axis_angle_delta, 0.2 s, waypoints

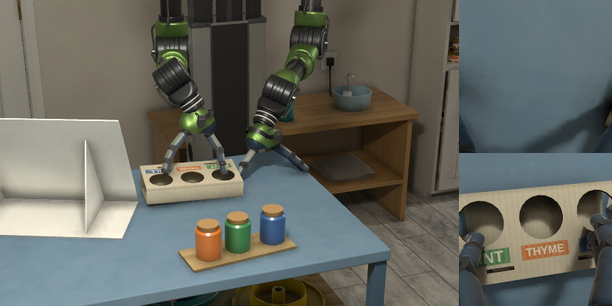R 489 -274 63, 35 -18 -92, -9 -98 15, 126, tips 0 -75 145, 12 74 147, -12 74 146. L 488 -72 -2, 34 7 -94, 15 -99 -2, 126, tips 0 105 125, 12 -103 129, -12 -103 128. Base. Camera 2184 -734 807, -88 29 -37, 31 95 -1

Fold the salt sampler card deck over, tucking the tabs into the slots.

right position: -0.4 0.2 -0.2; rotation: 0.91 0.08 0.40 1.2; thumb: 0.0 -0.6 -0.3; index: 0.0 -0.1 0.0; middle: 0.0 -0.1 0.0
left position: -0.1 0.3 -1.1; rotation: 0.91 0.36 0.22 3.1; thumb: 0.0 -0.6 0.6; index: 0.0 0.0 0.0; middle: 0.0 0.2 0.2
base: 0.0 0.0 -0.1
